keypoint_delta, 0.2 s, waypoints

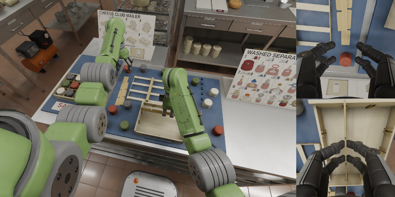R 104 632 336, 2 100 -3, -21 -2 -98, 0, tips 18 -6 146, 18 7 146, -18 6 146, -18 -6 146. L -153 597 631, 0 100 0, -99 0 15, 42, tips 18 29 147, 18 -29 146, -18 -29 147, -18 30 147. Base. Head 12 56. Camera 718, 0 83 56, 100 0 0

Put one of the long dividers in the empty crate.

R502506500500500500500500500t500521487i500468479m500470480r500531480 L499501501496500501505500500t500500500i500500500m500500500r500499500 B501500500 E501500
